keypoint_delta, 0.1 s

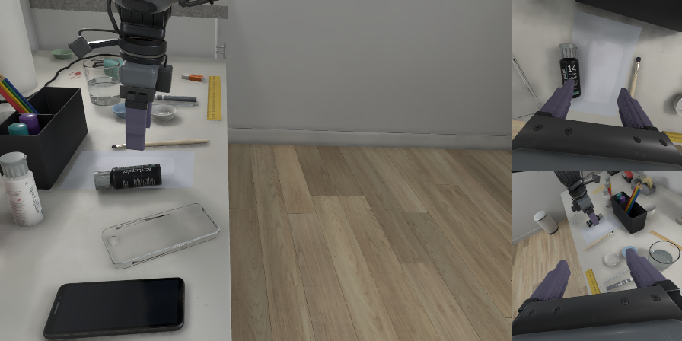R -150 121 959, -8 53 -84, -98 12 17, 94. L -176 298 606, -12 99 -1, -11 -1 99, 73. Base. Camera 374, 3 51 86, 100 -7 0

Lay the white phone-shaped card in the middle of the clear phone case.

R500500500501500500501501500 L477509506522502502523501502 B500500500
